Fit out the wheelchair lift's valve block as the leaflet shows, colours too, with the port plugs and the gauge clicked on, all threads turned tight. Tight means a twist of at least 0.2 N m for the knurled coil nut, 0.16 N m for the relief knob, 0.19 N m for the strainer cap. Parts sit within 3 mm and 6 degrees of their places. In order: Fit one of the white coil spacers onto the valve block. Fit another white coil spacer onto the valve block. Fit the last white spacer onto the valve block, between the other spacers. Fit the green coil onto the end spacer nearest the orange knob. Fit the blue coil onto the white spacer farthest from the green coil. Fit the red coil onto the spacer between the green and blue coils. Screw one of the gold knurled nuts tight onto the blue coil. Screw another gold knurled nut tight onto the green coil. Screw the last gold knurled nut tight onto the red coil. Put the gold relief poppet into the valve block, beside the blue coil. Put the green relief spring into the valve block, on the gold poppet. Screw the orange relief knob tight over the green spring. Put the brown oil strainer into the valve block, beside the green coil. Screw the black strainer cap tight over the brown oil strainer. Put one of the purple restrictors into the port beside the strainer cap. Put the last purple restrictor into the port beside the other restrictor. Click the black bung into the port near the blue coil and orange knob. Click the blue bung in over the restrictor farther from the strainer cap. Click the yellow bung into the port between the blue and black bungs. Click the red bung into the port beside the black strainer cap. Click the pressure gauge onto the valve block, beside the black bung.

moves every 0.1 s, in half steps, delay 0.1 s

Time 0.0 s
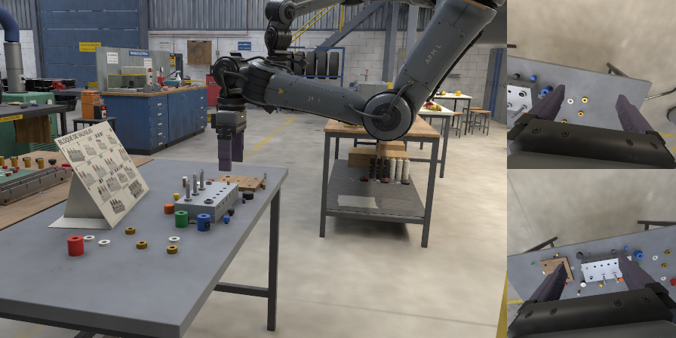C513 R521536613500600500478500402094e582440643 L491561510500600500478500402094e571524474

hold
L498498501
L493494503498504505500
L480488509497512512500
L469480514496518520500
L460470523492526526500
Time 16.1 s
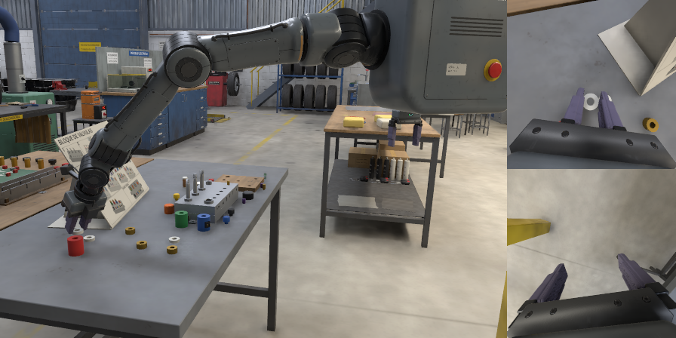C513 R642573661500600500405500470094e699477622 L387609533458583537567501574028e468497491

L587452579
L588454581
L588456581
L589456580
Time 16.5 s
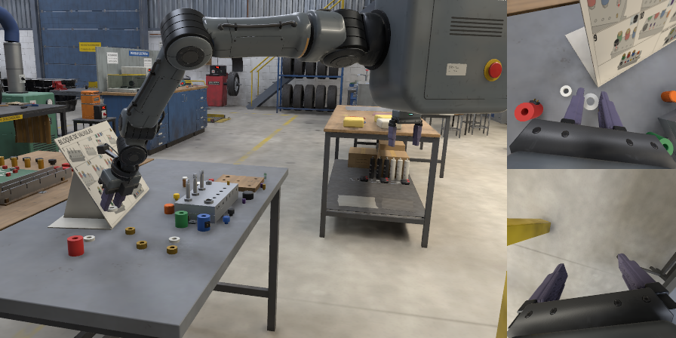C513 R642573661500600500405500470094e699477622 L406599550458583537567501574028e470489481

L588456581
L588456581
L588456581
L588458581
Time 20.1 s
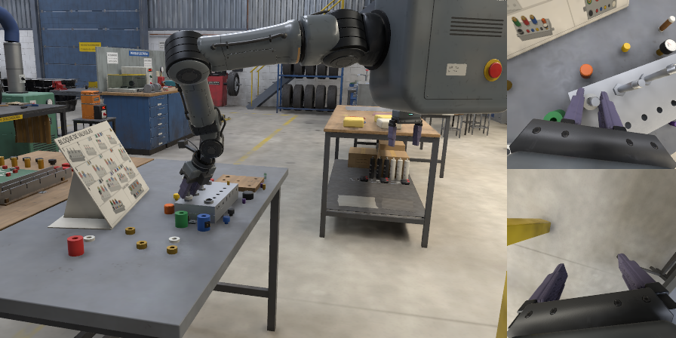C513 R642573661500600500405500470094e699477622 L450603590459583538568500574028e466498503

hold
hold
hold
hold
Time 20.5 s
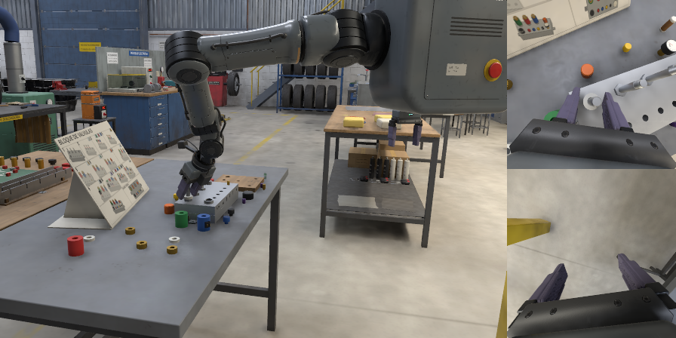C513 R642573661500600500405500470094e699477622 L450603589458583537567500574044e466499503

L501496502
L500472500
L500446500
L498424501
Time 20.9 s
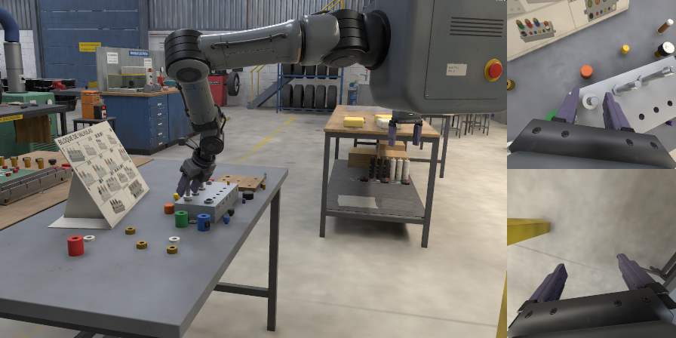C513 R643573661500600500405500470094e699477622 L450599590459583538567500574044e466498502

L499416498
L500440480496500495500
L500474456491500489500
L500504423483500481500
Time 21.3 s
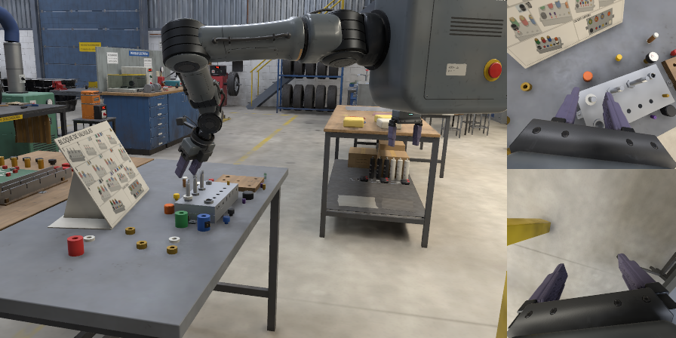C513 R642573661500600500405500470094e699477622 L450585588460584537567500574044e466492495

L500524394478500477500
L501536381477500473500
L502542378476500471500
L501548383474500472500
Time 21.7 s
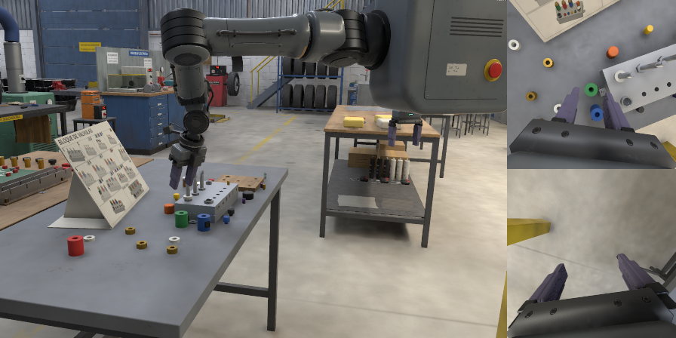C513 R642573661500600500405500470094e699477622 L450590563477595521567500574044e468489485

L502554389474500472500
L503564406478500475500
L502570428481500478500
L503566463487500486500
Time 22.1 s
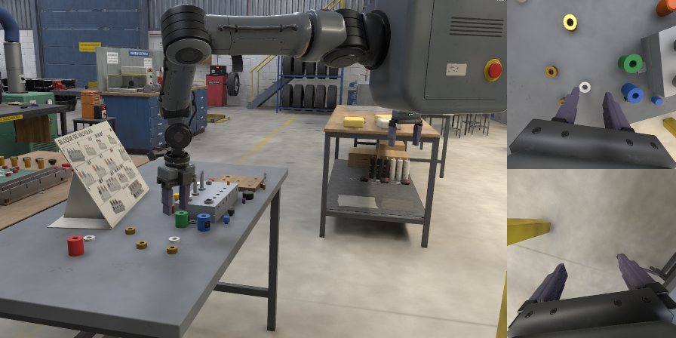C513 R642573661500600500405500470094e699477622 L450603541496600504567500574044e469488481

L500556491
L500544500
L499532498
L500516500
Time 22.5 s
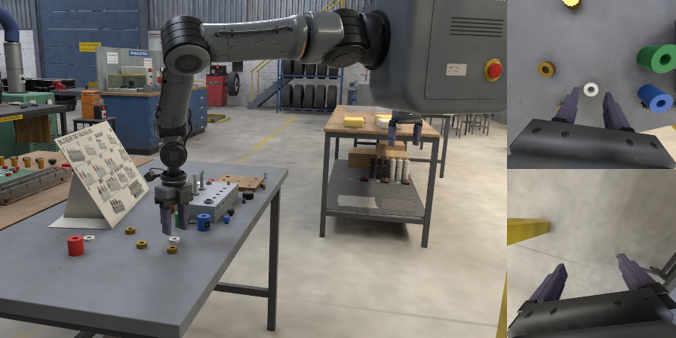C513 R642573661500600500405500470094e699477622 L450615538500600500567500574044e468492488

hold
L500502500
hold
hold
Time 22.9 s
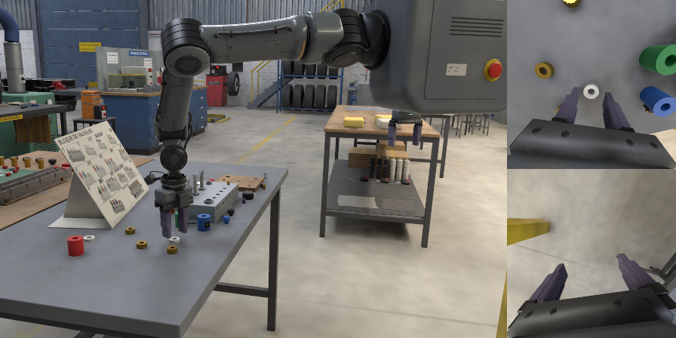C513 R642573661500600500405500470094e699477622 L450616538500600500567500574044e468493489

hold
L498512501
L494524501
L496522502
L498514501
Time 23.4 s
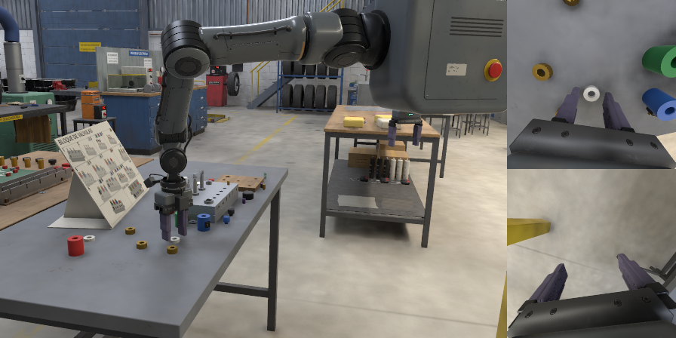C513 R642573661500600500405500470094e699477622 L450619538500600500567500574044e467495491

L500508500
hold
hold
hold
hold
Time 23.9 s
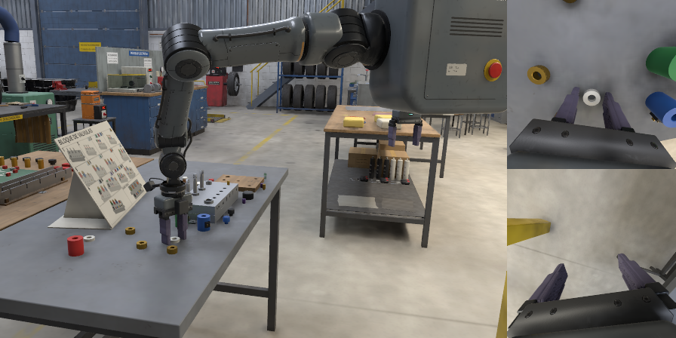C513 R642573661500600500405500470094e699477622 L450621538500600500567500574044e467496492

L500500500500500500479
hold
hold
hold
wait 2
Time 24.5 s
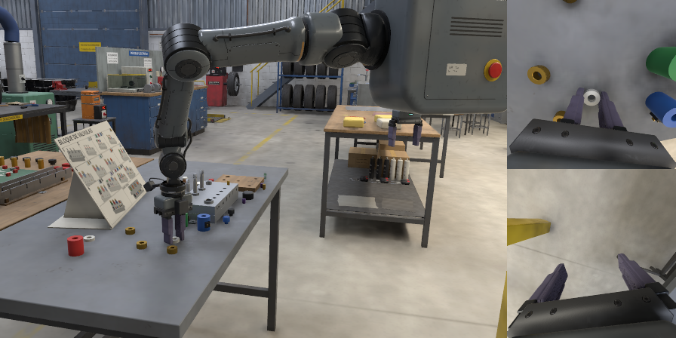C513 R642573661500600500405500470094e699477622 L450621538500600500567500574029e467496492

L500486500500500500494
L501460502
L501428511
L501404526
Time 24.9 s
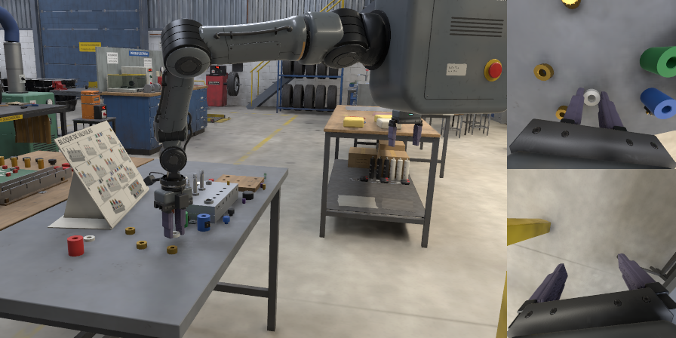C513 R642573661500600500405500470094e699477622 L450615539500600500567500574029e467494490

L505400548
L507408574
L510426594
L512446609e486514575
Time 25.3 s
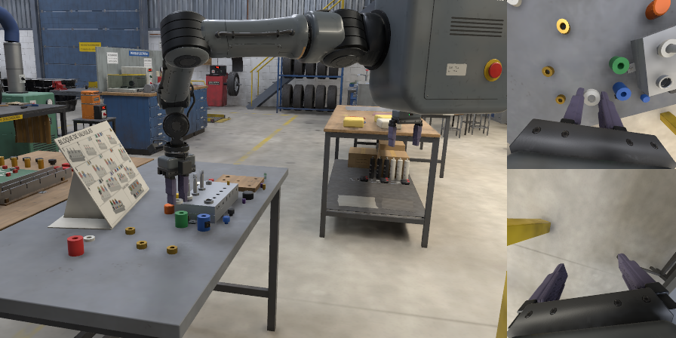C513 R642573661500600500405500470094e699477622 L451594551499600500567500574029e468490487

L512464618e488514594
L511472620e492512607
L513476619
L513478619
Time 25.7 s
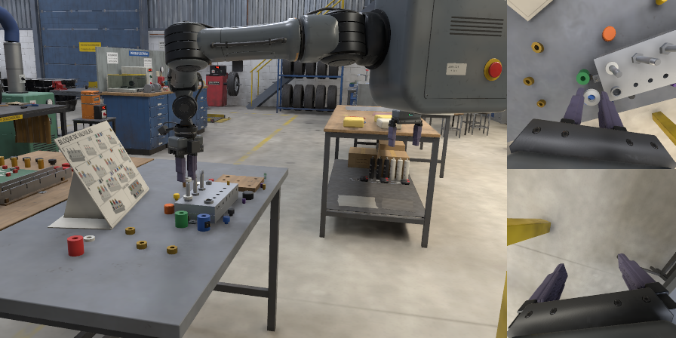C513 R642573661500600500405500470094e699477622 L454586576500600500567500574029e466493506

L514480621
L514480621e525484618
L515484619e536464622
L510490614e549468621
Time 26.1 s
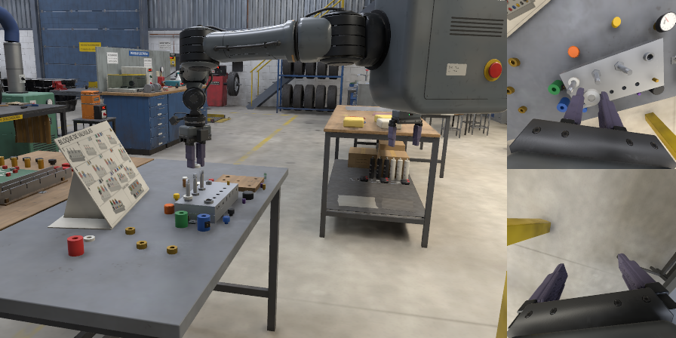C513 R642573661500600500405500470094e699477622 L457582603500600500567500574029e469493532

L508504591e548486601
L505520555e536502565
L500530524e521516532
L499532507
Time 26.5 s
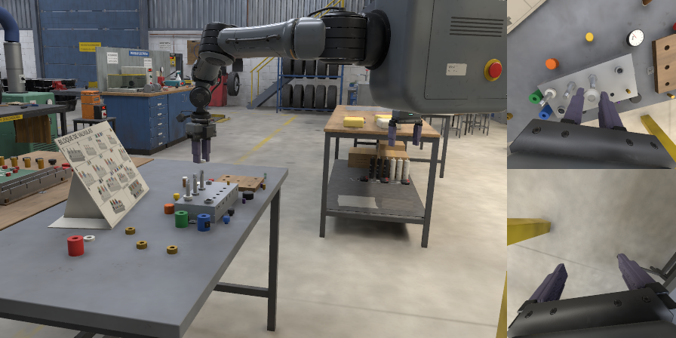C513 R642573661500600500405500470094e699477622 L459584620500600500567500574029e479489553

L501522502
L500510500
L499504498
hold
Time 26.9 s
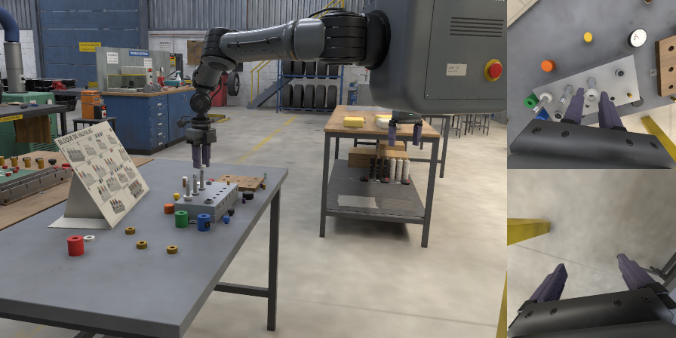C513 R642573661500600500405500470094e699477622 L459588620500600500567500574029e481492555

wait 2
L500502500
L500506500
L500512500
L500516500
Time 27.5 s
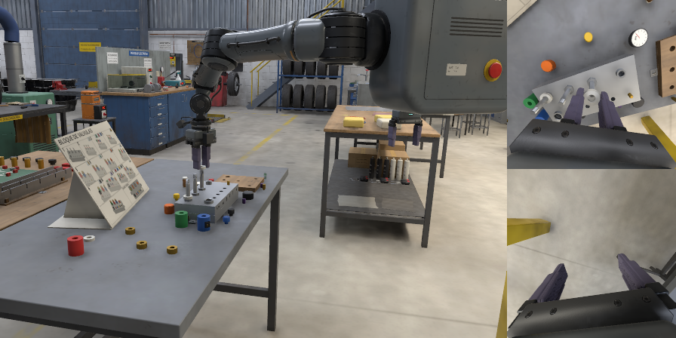C513 R642573661500600500405500470094e699477622 L459589620500600500567500574029e481493555

L500524500
L500532500
L500540500
L500544500
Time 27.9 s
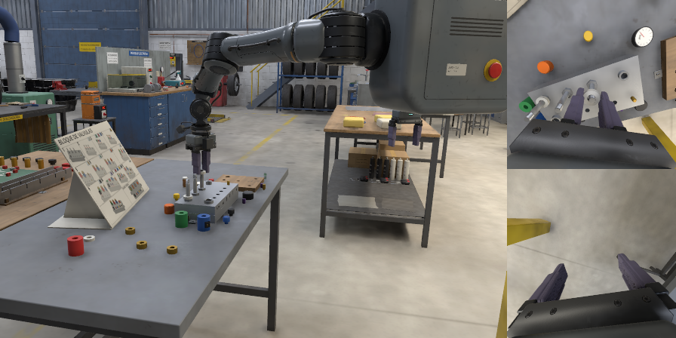C513 R642573661500600500405500470094e699477622 L459594620500600500567500574029e482496556

L500542500
L500540500
L500530500
L500518500
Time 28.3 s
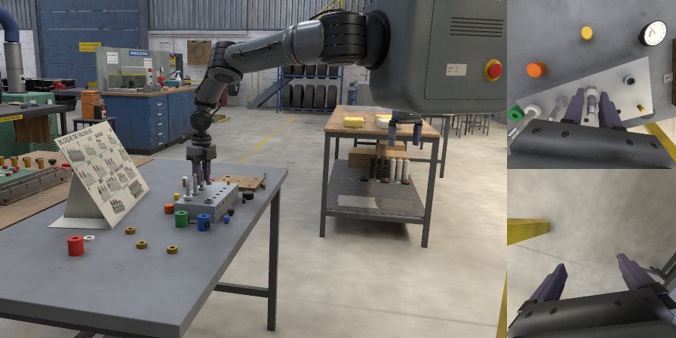C513 R642573661500600500405500470094e699477622 L459603620500600500567500574029e485501559

L500508500
L500502500
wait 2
L500502500500500500515
hold
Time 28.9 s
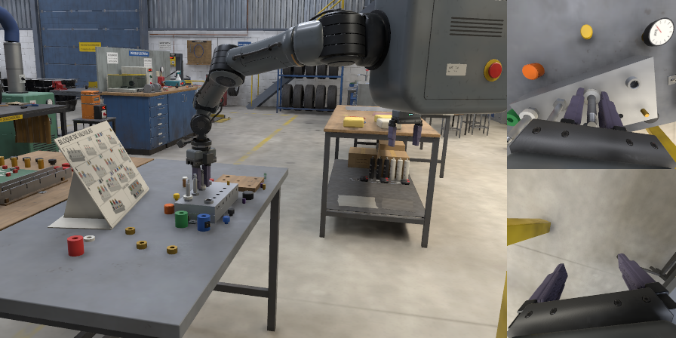C513 R642573661500600500405500470094e699477622 L459605620500600500567500574029e486503560

hold
hold
hold
hold
L500484500
